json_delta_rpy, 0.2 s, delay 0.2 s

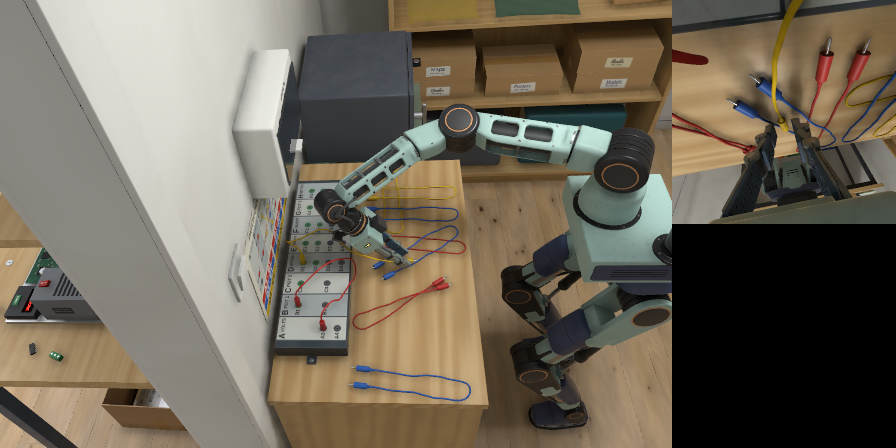R 513 20 794, -58 -9 -81, 15 -99 0, 28. Base. Camera 506 942 2005, 12 -65 -75, -99 -7 -10

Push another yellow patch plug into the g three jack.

{"arm": {"position": {"x": 0.3, "y": 0.0, "z": -0.5}}}
